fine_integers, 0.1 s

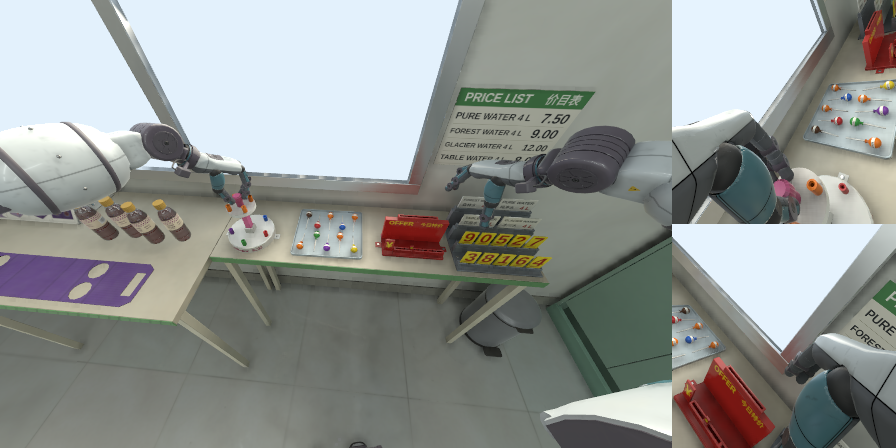R 569 -437 265, 10 1 -99, 98 15 10, 119, tips 21 -14 152, 30 130 154, 6 130 154. L 776 219 202, 0 1 -100, -61 79 1, 21, tips 23 -36 153, 30 -76 155, 6 -79 154. Base. Camera 174 -12 678, 67 -10 -74, -15 -99 0
56908,-43744,26492,20073,23269,1176,11900,2129,-1361,15190,2994,12963,15359,577,13029,15450,77599,21908,20224,-10156,29717,92,2110,2251,-3594,15302,3014,-7596,15462,554,-7891,15432,0,0,0

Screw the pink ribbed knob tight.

56918,-43770,26456,20077,23274,1178,11900,2124,-1353,15192,2996,12954,15362,572,13022,15453,77597,21893,20224,-5388,30971,-32,627,2154,-3908,15204,3015,-7497,15361,637,-7638,15362,2,-4,-2
